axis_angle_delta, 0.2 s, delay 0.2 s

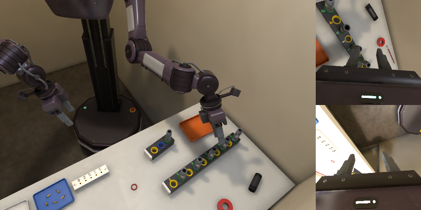R 509 11 135, 5 36 -93, -97 -22 -13, 66. L 603 557 176, 44 36 -82, 87 3 48, 40. Camera 1006 301 820, -64 5 -77, -1 100 7

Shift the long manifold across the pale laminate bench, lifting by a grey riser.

right position: 3.1 -0.7 -7.8; rotation: -0.17 0.25 -0.95 26.2
left position: -1.0 -1.8 -3.7; rotation: 0.48 0.42 -0.77 41.2
